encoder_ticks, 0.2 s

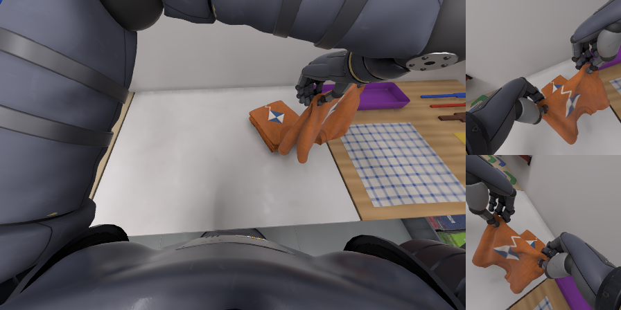R joints 111 75 -91 101 117 -72 -13, 488 -308 297, -8 14 -99, 72 70 4, 0, tips 17 47 121, 20 62 127, 3 53 123, -12 50 121, -28 52 110. L joints 120 -14 -89 89 82 -97 123, 416 -189 299, 8 -14 -99, -95 -32 -4, 0, tips 14 -45 121, 16 -61 126, 3 -59 126, -13 -54 122, -28 -55 109. Torso joints 669. Camera 117 2 544, 51 2 -86, 4 -100 0
3308,2897,1015,3198,3383,1230,1895,0,17,47,121,20,62,127,3,53,123,-12,50,121,-28,52,110,3415,1889,1033,3065,2977,940,3446,0,14,-45,121,16,-61,126,3,-59,126,-13,-54,122,-28,-55,109,669

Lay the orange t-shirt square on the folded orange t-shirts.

3307,2899,1014,3202,3381,1233,1899,0,20,73,106,20,36,116,4,46,120,-12,51,121,-28,52,110,3413,1891,1032,3068,2975,942,3445,0,20,-73,105,20,-39,116,4,-48,120,-13,-53,122,-28,-55,109,669
